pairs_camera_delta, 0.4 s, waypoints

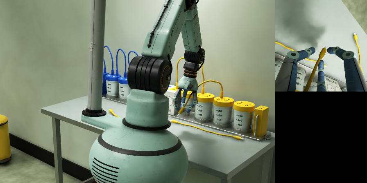R 209 77 1778, -19 97 17, -83 -25 50, 39, tips 0 -27 147, 24 14 147, -24 14 147. Base. Camera 676, 0 -96 -27

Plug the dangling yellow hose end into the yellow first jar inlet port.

position x=+0 y=+3 z=+1 rotation rx=+0.2 ry=+0.0 rz=-0.1 grip=+1 index index_x=+1 index_y=+0 index_z=+0 middle middle_x=+0 middle_y=+0 middle_z=+0 | base forward=+0 left=+0 turn_left=+0.0
